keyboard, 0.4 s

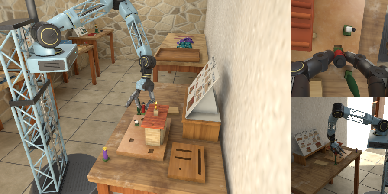R -25 663 1204, -12 95 -28, -98 -8 16, 16, tips 0 -22 175, 30 98 175, 0 18 178, -30 98 175. Camera 789, -1 45 90, 100 2 0

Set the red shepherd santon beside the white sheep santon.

> a1 f31 s2 k1 e2 x15
